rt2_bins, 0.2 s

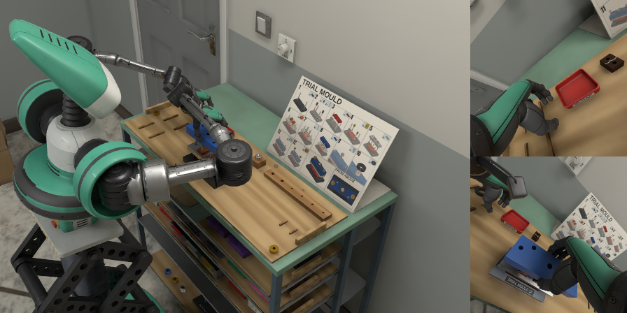R 469 3 156, -1 -2 -100, 100 1 -1, 52, tips 14 14 124, 21 80 125, 4 81 125, -12 81 122, -27 76 109. L 589 221 68, 0 0 -100, -100 1 0, 38, tips 15 -20 125, 24 -73 125, 6 -73 125, -10 -40 66, -22 -39 59. Base. Camera -306 -1141 1121, 49 63 -61, 79 -61 0

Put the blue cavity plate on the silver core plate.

0 127 128 126 131 126 125 156 129 128 128 128 128 128 128 128 128 128 128 128 128 127 128 128 128 128 128 128 128 154 128 128 128 128 128 128 128 128 128 128 128 128 128 128 128 128 128 128
